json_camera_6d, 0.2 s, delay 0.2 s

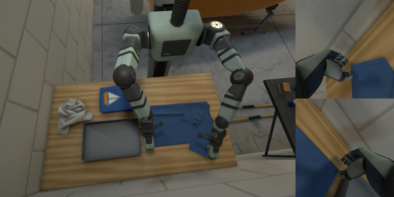R 16 278 878, -3 36 93, 11 93 -35, 29, tips 12 19 104, 18 60 106, 3 60 105, -10 61 102. L 359 327 873, -4 35 94, -11 -93 34, 29, tips 13 -19 104, 18 -60 105, 4 -60 105, -10 -60 102. Base. Camera 982, 3 -35 -94
{"right": {"position": [0.016, 0.278, 0.878], "rotation": [0.993, -0.093, 0.067, 0.111, 0.930, -0.350], "gripper": 0.029, "thumb": [0.012, 0.019, 0.104], "index": [0.018, 0.060, 0.106], "middle": [0.003, 0.060, 0.105], "ring": [-0.010, 0.061, 0.102]}, "left": {"position": [0.359, 0.327, 0.873], "rotation": [-0.993, 0.086, -0.077, -0.107, -0.933, 0.343], "gripper": 0.029, "thumb": [0.013, -0.019, 0.104], "index": [0.018, -0.060, 0.105], "middle": [0.004, -0.060, 0.105], "ring": [-0.010, -0.060, 0.102]}, "base": [0.000, 0.000, 0.000]}

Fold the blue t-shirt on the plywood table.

{"right": {"position": [0.014, 0.288, 0.912], "rotation": [0.993, -0.094, 0.067, 0.111, 0.930, -0.350], "gripper": 0.029, "thumb": [0.013, 0.019, 0.105], "index": [0.018, 0.060, 0.106], "middle": [0.003, 0.060, 0.105], "ring": [-0.010, 0.061, 0.102]}, "left": {"position": [0.359, 0.341, 0.906], "rotation": [-0.993, 0.087, -0.076, -0.107, -0.933, 0.342], "gripper": 0.029, "thumb": [0.013, -0.018, 0.104], "index": [0.018, -0.060, 0.105], "middle": [0.004, -0.060, 0.105], "ring": [-0.010, -0.061, 0.102]}, "base": [0.000, 0.000, 0.000]}
